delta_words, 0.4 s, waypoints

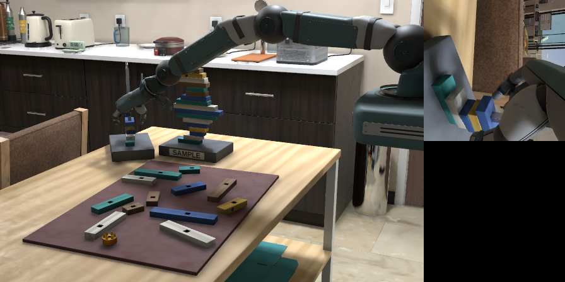R -264 423 1721, -13 78 61, -98 -2 -18, 38, tips 15 11 124, 15 83 125, 6 43 72. Base. Camera 526, 0 27 96, 100 1 0

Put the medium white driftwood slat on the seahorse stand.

R right 2 up 4 near 10 ccw 1 open 1t500500500i500501500m500500501 B500500500
